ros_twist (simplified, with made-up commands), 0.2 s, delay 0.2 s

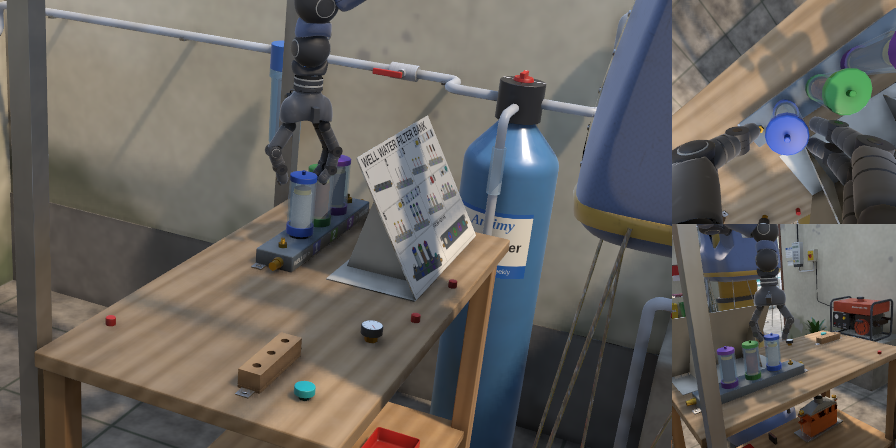R 803 -353 174, 0 0 -100, -63 -78 0, 63, tips 0 -44 176, 15 42 178, -15 43 178. Base. Camera -21 1427 798, 36 -87 -35, -91 -41 8

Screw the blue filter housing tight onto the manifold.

twist: {linear: {x: -0.003, y: 0.001, z: 0.000}, angular: {x: 0.01, y: 0.00, z: 0.95}}
gripper: {position: 0.050}
thumb: {thumb_x: 0.000, thumb_y: 0.015, thumb_z: 0.000}
index: {index_x: 0.000, index_y: -0.014, index_z: 0.000}
middle: {middle_x: 0.000, middle_y: -0.014, middle_z: 0.000}
cmd_vel: {linear: {x: 0.000, y: 0.000}, angular: {z: 0.00}}
